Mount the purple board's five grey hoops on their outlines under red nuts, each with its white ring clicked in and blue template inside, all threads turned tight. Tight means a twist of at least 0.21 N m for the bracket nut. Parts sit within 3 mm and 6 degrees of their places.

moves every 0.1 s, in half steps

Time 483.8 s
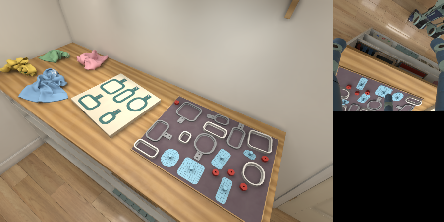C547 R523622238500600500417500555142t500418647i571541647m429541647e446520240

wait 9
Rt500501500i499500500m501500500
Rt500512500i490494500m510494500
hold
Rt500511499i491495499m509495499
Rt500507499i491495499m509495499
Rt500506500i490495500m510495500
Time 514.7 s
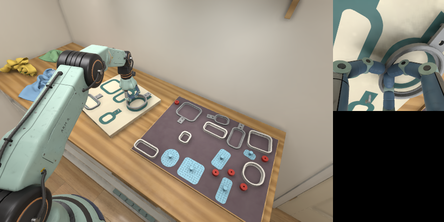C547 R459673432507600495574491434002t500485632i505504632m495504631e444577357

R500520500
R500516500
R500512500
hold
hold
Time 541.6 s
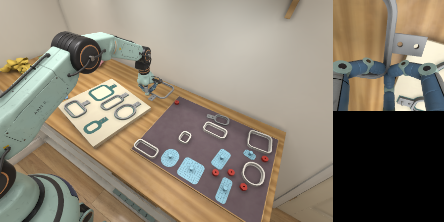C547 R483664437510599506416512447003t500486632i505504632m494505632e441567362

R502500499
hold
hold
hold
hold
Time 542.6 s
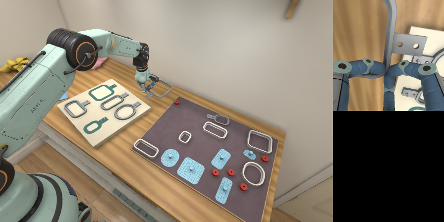C547 R480660438509599506408511461003t500486632i505504632m494505632e439565363

R459490514503570508500
R454494514503578508500
R453498513501580509500
R453500513501582509500
R454502514501582509500
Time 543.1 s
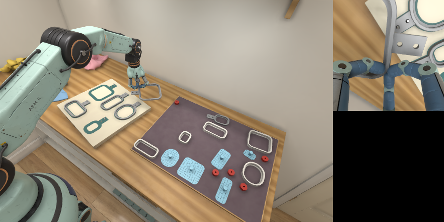C547 R468658442505600503405503532003t500485632i505504632m494505632e434565365

R452500515500582507500
R454500514500582507500
R453500513499582506500
R453500513497582507500
R452500515497582507500
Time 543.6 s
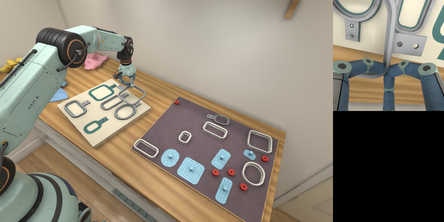C547 R455658446500600501456499590003t500485632i505504632m494505632e429566368

R452500515496582505500
R454500514496584505500i485484481
R454500514495582506500
R453500513493582504500
R451500514493582504500
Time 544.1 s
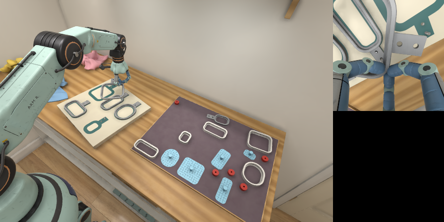C547 R441658450495600498532503595003t500485632i505504632m494504632e423570371

R452502515493582504500
R454508514492580503500
R456516513489578502500
R465538509492562503500
R477554506497542502500
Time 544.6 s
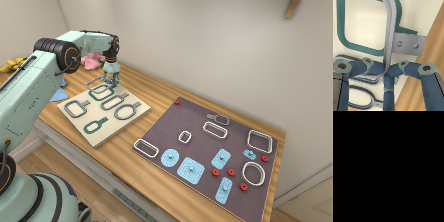C547 R429663453490599496586510550003t500485632i505504632m494504632e419577374

R489550502498520501500
R497536499500506500500
R500518500
R500506500500500500500
Rt500518486i486484482m518484478
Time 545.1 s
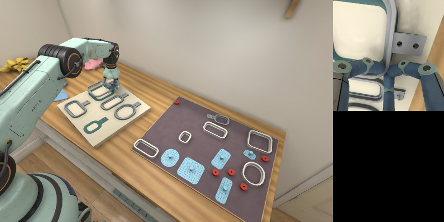C547 R428671454490599496591511541003t500485632i505504632m494504632e418582375

hold
hold
R502498499503502498500
R502498496504502495500
R502496496
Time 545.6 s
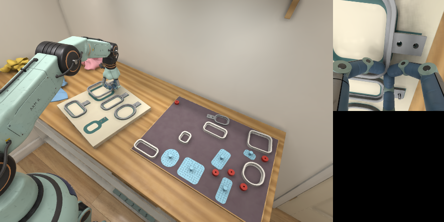C547 R428671453492600498591508540003t500485632i505504632m494504632e418579375

R502498499
R500506500
R500514500
R500516500
R500516500
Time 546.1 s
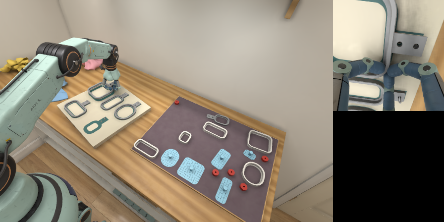C547 R428673453492600498591508540003t500485632i505504632m494504632e418580375

R500516500
R500516500i487483483
R500514500
R500510500
hold
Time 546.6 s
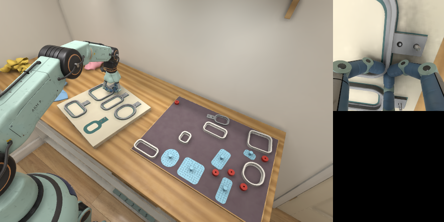C547 R428677453492600498591508540003t500485632i505504632m494504632e418583376

hold
hold
Rt500510493i492492492m510491490
Rt500500499i499500500m501500500
Rt500498500i502501500m498501500
Rt500496500i504502500m496502500
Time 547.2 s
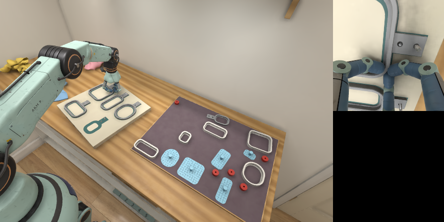C547 R428677453492600498591508540005t500484632i506504633m493504632e418583376

Rt500493500i509505500m492505500
Rt500495500
Rt500501500
hold
R500492500
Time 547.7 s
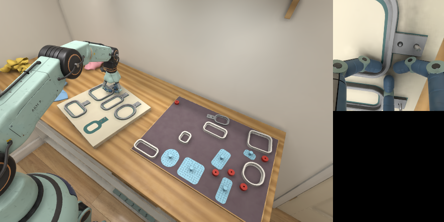C547 R428677453492600498591508540020t500481633i515509633m485509632e418583376

R500478500i501500500m499500500
R500458500
R500442500
R500440500
R500450500
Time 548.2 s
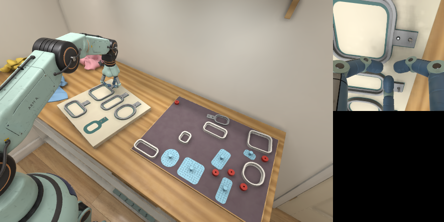C547 R428665453492600498591508540020t500482632i515509633m485509632e418575374

R500470500
R500488500
R500498500
hold
hold
Rt500503502i500500502m500500502
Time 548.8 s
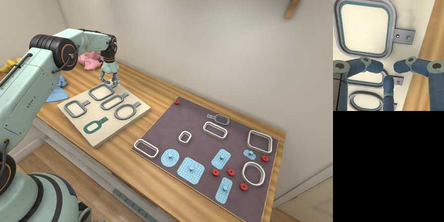C547 R428661453492600498591508540020t500482633i515509633m485509632e418573373

Rt500516506i502502510m497501511
Rt500533506i497501518m501498518
Rt500544497i496502518m502498518
Rt500536491i495501512m503498512
Rm503498505
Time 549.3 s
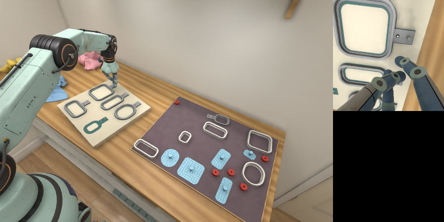C547 R428661453492600498591508540029t500528634i515513655m483509655e418573373

Rt500508495i499501502
Ri499500500m503498499
Rt500492506i497497493m510494490
Rt500481512i497495476m504498476
Rt500476513i501496460m497503460
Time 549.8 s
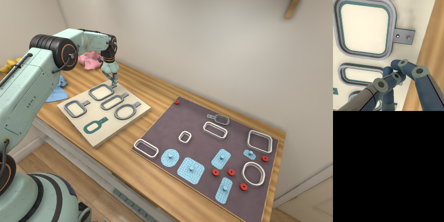C547 R428661453492600498591508540009t500521638i508507642m494502640e418573373

Rt500475511i505499460m491506466
Rt500480509i503502474
Ri501503485m500503486
Rt500495502i504503496m498502494
Rt500498501
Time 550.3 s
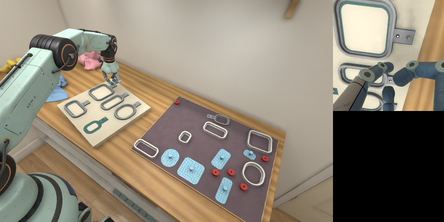C547 R428661453492600498591508540008t500501647i515509608m485509609e418573373

B500498500
B500494500
B500488500
B500481500
B500475500
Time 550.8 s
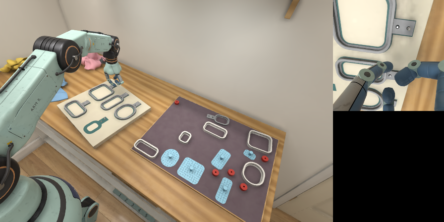C547 R433661450492600498591508540009t500500647i517510608m484510608e422573371

B500471500
B500469500
B500467499
B500466499
B500467500
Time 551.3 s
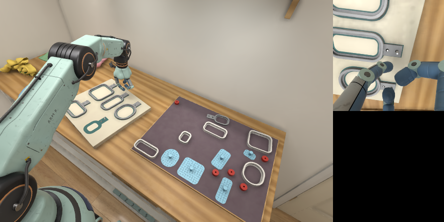C547 R449661440492600498591508540009t500500647i517510608m484510608e437573362

B500469500
B500472500
B500477500
B500482500
B500488500
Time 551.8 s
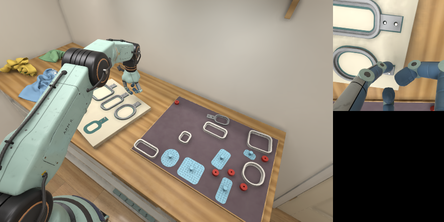C547 R460661433492600498591508540009t500500647i517510608m484510608e449573354

B500494500
hold
hold
hold
hold
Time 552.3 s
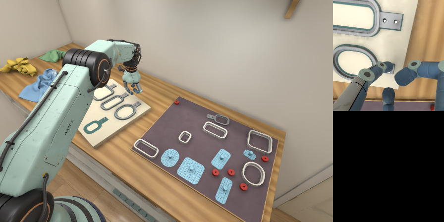C547 R461661433492600498591508540009t500500647i517510608m484510608e450573353

R511490498502492499500
R523480494503482498500
R544478490505466494500
R566484487509450492500
R580492482508436490500
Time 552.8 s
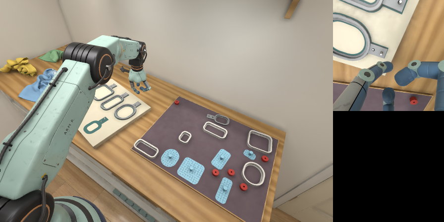C547 R473657431497600502575501567009t500500647i517510608m484510608e454568351

R592496479507428486500
R595498479506426484500
R595498479506426484500
R595500479505424482500
R595500479501426480500
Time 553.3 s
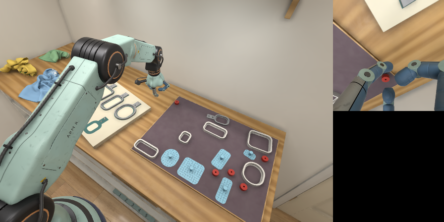C547 R499657425509599509512490599009t500500647i517510608m484510608e463562345

R595500479500426478500
R595502479498426479500
R594500478496426476500
R595500479495426475500
R593500480493428476500
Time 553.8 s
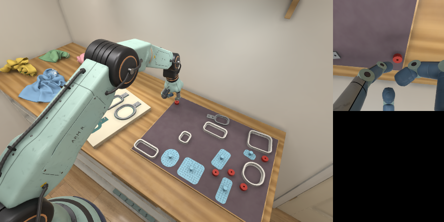C547 R526657419521596516444498583009t500500647i517510608m484510608e473561340

R595502479492428474500
R595500479490430471500
R594500478487432470500
R594502478485430471500
R595502479484430470500
